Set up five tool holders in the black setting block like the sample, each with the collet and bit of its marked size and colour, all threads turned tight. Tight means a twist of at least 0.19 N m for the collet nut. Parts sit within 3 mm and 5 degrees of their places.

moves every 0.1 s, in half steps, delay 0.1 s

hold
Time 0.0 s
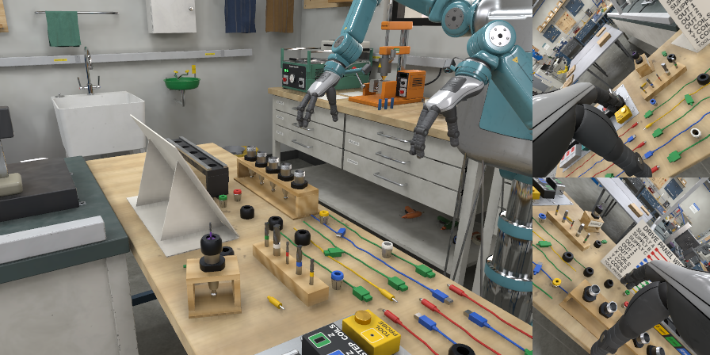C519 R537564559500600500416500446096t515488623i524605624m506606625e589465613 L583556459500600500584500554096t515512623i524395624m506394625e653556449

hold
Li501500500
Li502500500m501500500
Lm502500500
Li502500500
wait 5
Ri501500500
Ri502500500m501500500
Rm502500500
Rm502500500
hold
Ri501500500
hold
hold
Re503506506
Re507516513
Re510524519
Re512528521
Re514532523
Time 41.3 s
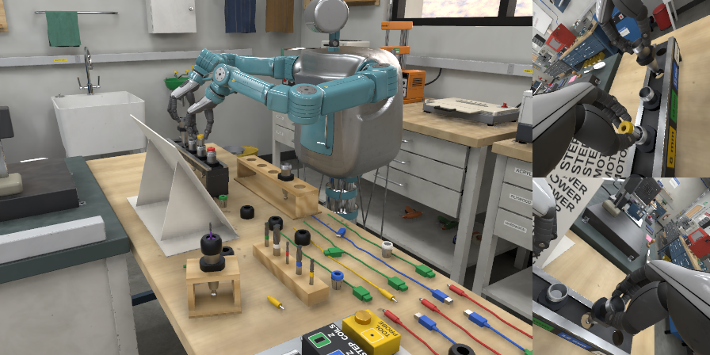C519 R423580636499600500408499461023t516528624i524566626m506566625e457539719 L444585599500600499596500474016t514468624i524437625m506436625e525551551

R502550500e500514498 L502518500
R500536500 L500518500
R500522500500500500500 L500516500
R502516500 L502510500
R500512500 L502506500
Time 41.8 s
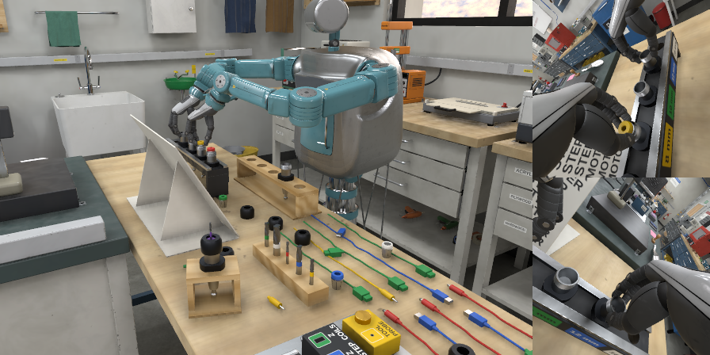C519 R423592636500600500408500461022t515529624i524566626m505566625e457544719 L444590599500600499596500474016t514468624i524437625m506437625e526553550

R500506500t503524492
R500500500
hold
Lt504477491
R500504500t502518494i498490497m500492497 Lt503483495i498509497m500509497
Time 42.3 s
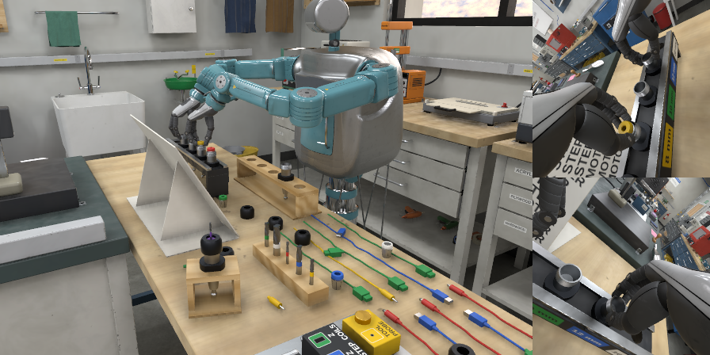C519 R423594636499600500408499461022t515528624i524566626m505566625e457545719 L444590599499600499596501474016t515468624i524437625m506437625e526553550

Rt501506498i499497499m500497499 Lt501494498i499503499m500503499
R500502500500502500500t500499500i500501500m500501500 L502506500500502498500t499500500i500499500m500499500
Rt500499500i500501500m500502500 Lt499501500i500499500
R500500500t500499500i500502500m500502500 L502502500500500498500t499499500
R500484500502498498500t500498500i500503500m500502500 L502484498500498498500t499500500m500499501
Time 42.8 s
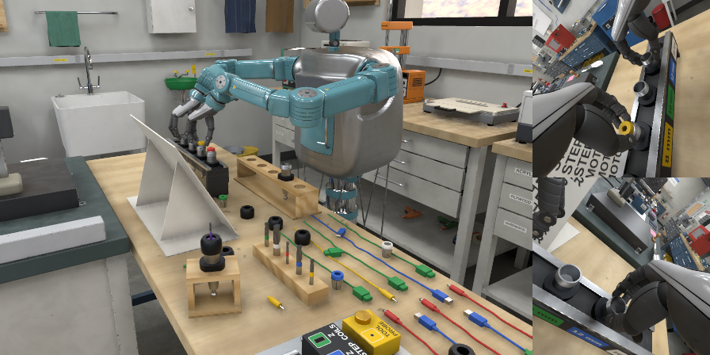C519 R423594636499600500407499462027t515526624i524567626m505567625e457545719 L444590599499600499596500473020t515471624i524436625m506436624e526553550

R500464500t500497500i500503500m500503500 L503466494m500499501
R503454492500498500500t500497500i500503500m500503500 L513462473500494500500t500499499
R510454485500496500500m500501500 L525472446500488500500t500500499i500499500
R517458466500494500500 L536484417502482500500t501501500
R525462448500492500500t501500500i500499500m501500500 L544488398502478500500
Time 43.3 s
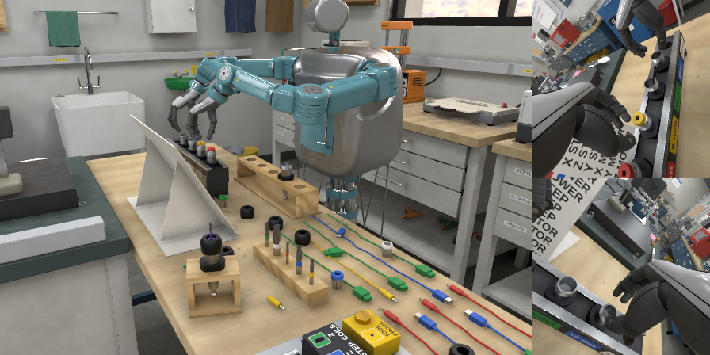C519 R425585634500600500408500460033t514523624i524571626m505571625e456541718 L448583591500600499598500479020t514470623i524435625m506435625e529550546

R533470433500490500500m501500500e489480445 L551494388500476498500m501500500e567496432
R538476425500490500500e490478437 L553496387500478498500
R538482421500490500500 L551498387500478498500i499500500
R540486418500488500500 L551502387500476498500
R540492418500488500500 L551504387498476500500
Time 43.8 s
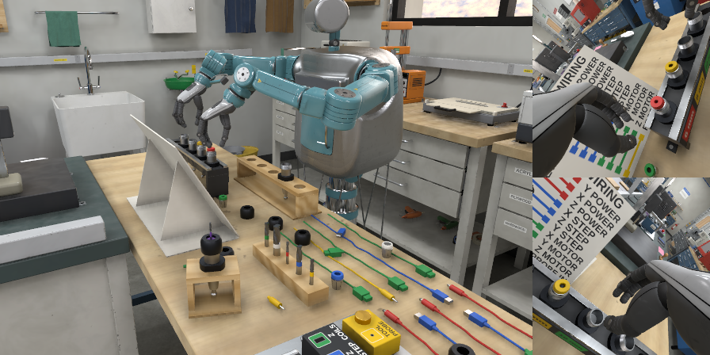C519 R434578615500600500412500452033t515523624i524570626m506570625e454537703 L461582561500600500600500500022t515472624i524435625m507435625e547550529

R540496418500490500500 L553504387498478500500
R540502418500490500500 L553504387500478498500
R542504418498488500500e511496427 L551506388500476498500
R540508420498488500500 L551508387500476500500
R540510422500490500500 L551510387500476500500e566492482
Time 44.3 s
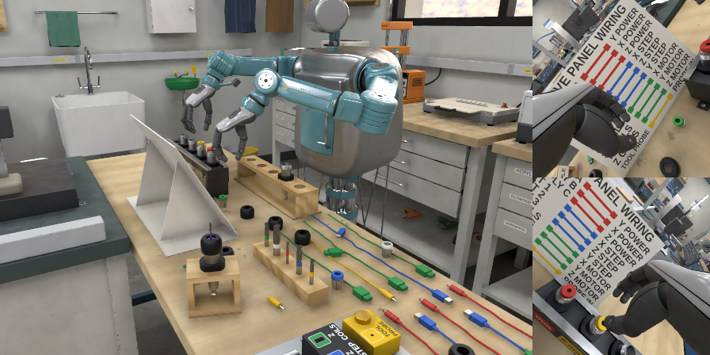C519 R444578593500600500418500443032t515523624i524570626m506570625e455536682 L475583531500600500598500522022t515472624i523435625m507435625e566551520

R540516420500490500500 L551510387500476500500e557492488
R540520420498488500500 L551510387500476500500e551494491
R540524422498488500500 L553512389500478498500e547496495
R538528423500490502500 L551514388498478498500e537494496
R538534425500490502500 L551516387498476500500
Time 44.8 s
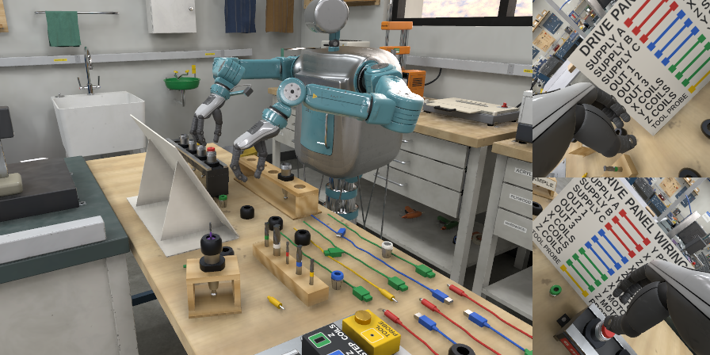C519 R455583572501600501424501435032t515523624i524570626m506570625e462538662 L489586501501600501591499542022t515472624i523435625m507435625e582549517

R537544429498488500500 L551518387500476500500
R533552435498488500500 L551520388500476500500
R528560440498490500500 L551524390498476500500
R523564454498490500500e536530461 L551530392498478500500
R517566468498490502500 L546534400498480500500
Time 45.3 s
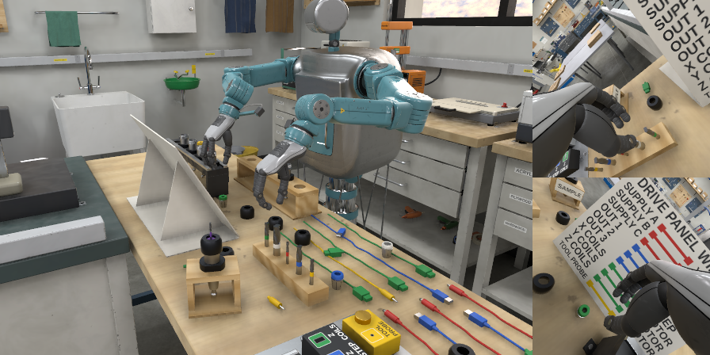C519 R464596554501600501431501428032t515523624i524570626m506570625e473545646 L503592471501600501579499561022t515472624i523435625m507435625e587550516

R508558483500492502500 L534536425498482500500
R503546492500494500500 L521538452498486500500
R500526496 L510524477
hold
hold
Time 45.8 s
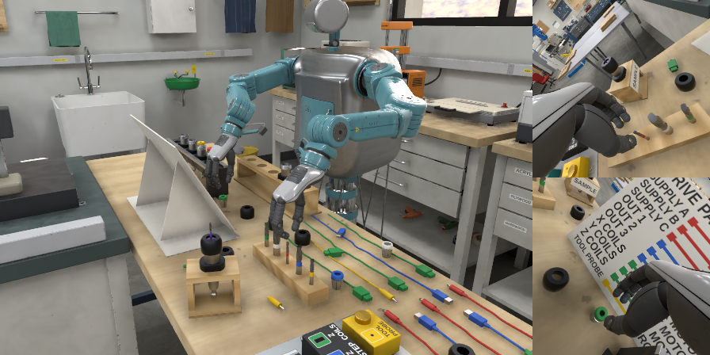C519 R466608550500600501435501424032t515523624i524570626m506570625e478552642 L510600456501600501572499570022t515472624i523435625m507435625e584552517

hold
R500500502
hold
hold
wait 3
R500526498 L500516500500498502500m500501500
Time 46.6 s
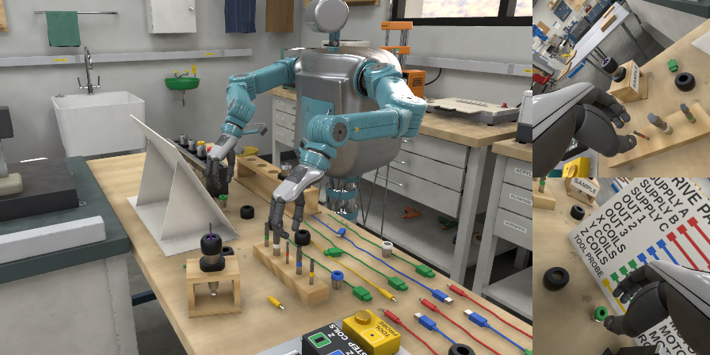C519 R466608551500600500435501424032t515523624i524570626m506570625e477552642 L510600456501600500572499570022t515472624i523435625m507435625e584552517

R500550498t500502500i500498500m500498500 L500532500t500498500i500501500
R502558498t500503500i499497500 L500540498t500499500i500502500m500502500
R500548500t500508499i499495499m500496499 L498538500t500498500i500501500
R500530500t500504500i500494500m500496500 L498534502i500501500
R500512500498502502500t500507500i500494500m500495500 L500530500t500496500i500505500m500505500
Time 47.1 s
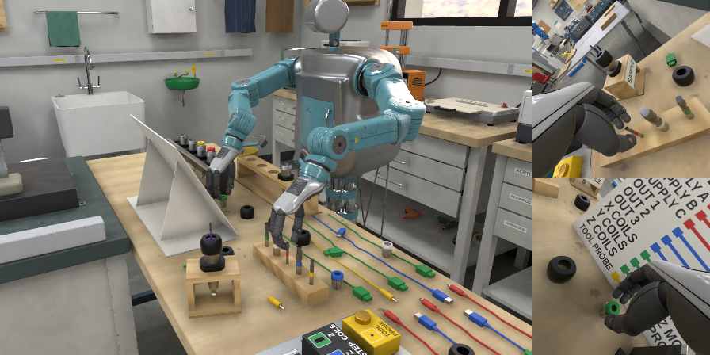C519 R466619551500600501435501424024t515528624i523566625m506567625e480559641 L509608456500600500571500570019t515470624i523436625m507437625e583556518

R500500500t500497500m500496500 L502518498
R500500502500500500500i500501500m500495500 L500506500t500496500i500505500m500505500
R500500500t500505499i500496499m500498499 Lt500497500i500505500m500505500
Rt501516496i499492497m500494497 Lt500497500i500505500m500505500
Rt502521495i498489497m500493497 Lt500497500i500505500m500505500
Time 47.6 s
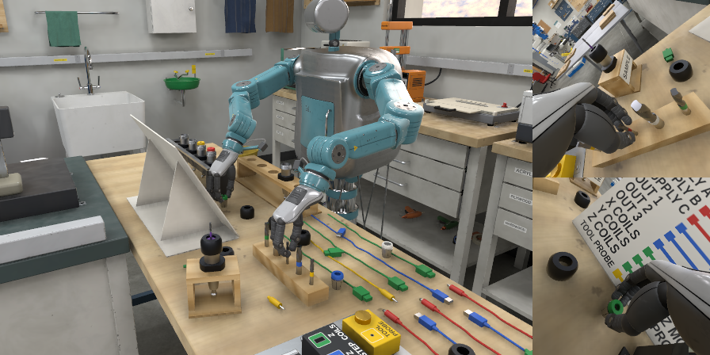C519 R466620550500600500435500424020t515528624i524563626m506563625e480559642 L510611456500600500571500570007t515465624i524443626m507444625e583557518

Rt502518495i498490497m499492497 Lt500496501i500506500m500505500
hold
Lt500496500
R500498500 L500496500t500498499i500502499
R500482500 L500472500t500496498i500503499m500502499
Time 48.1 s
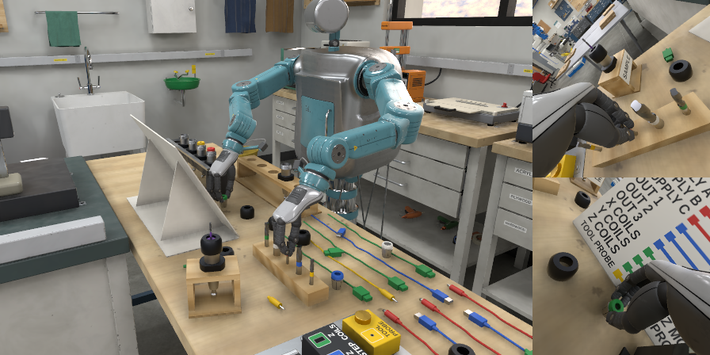C519 R466620550500600500435500424017t515530624i524562625m506562625e480559642 L510611456500600500571500570000t515462625i524448626m507449626e583557518

R498464502 L500442500t500496499m500503499
R494448503 L500414504500502500500i499503499
R487438507t501518494i498490496 L497398512500504500500e507458493
R475432512t502521493i498488496m500491496 L490388523500506500500
R464432519t502523492i498487496m500490496 L485384535500506500500
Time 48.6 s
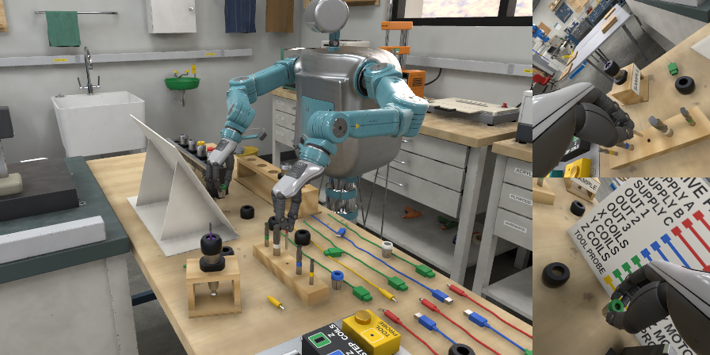C519 R464608551500600500435500424017t515530624i523562625m506562625e476552644 L509592458500600500572500569000t515459624i524450625m507451625e585548516

R455436528t502524491i498487495m500489495 L477390552502506500500
R450442533 L469400567502506500500
R448448539 L464414581500506498500t500498499
R448454543 L459426592500506498500
R449458549e465474547 L456442600500506500500e480478502
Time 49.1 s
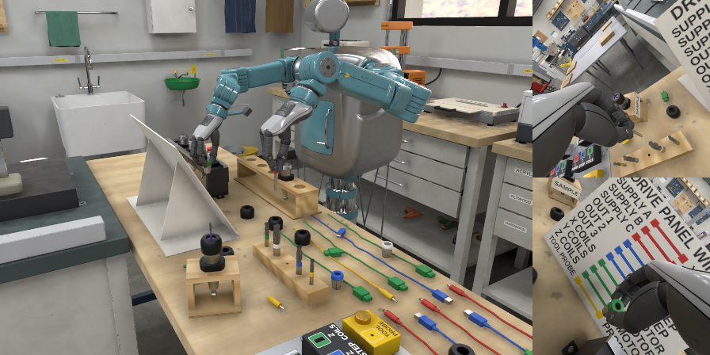C519 R451592560500600500435500424017t515530624i524562625m506562625e467545653 L502565475500600500576500565000t515459624i524450625m507451625e583541516

R452462556 L453454606500506500500e476478502
R456466562 L451466610502506500500
R457470564 L449474612502506500500
R459472568 L449482613502506500500
R467476571e475488568 L450490616500506500500
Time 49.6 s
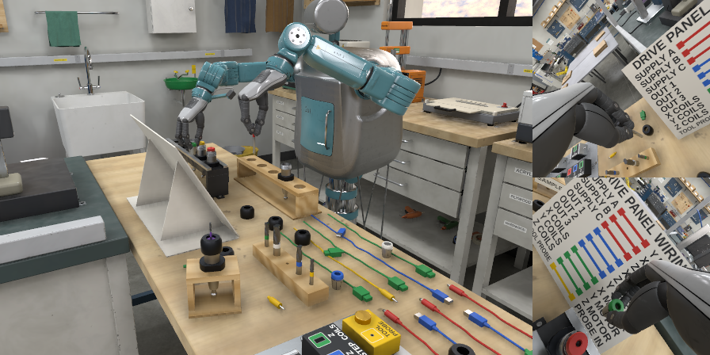C519 R440584574500600500435500424017t515530624i524562625m506562625e460542666 L490555501500600500579500561000t515459624i524450625m507451625e576538517

R472482576e479488572 L448498615500506500500
R476484578 L448502615502506500500
R482488581 L449508613502506500500
R488490581 L449514613500506500500
R494494580 L451518614500506500500
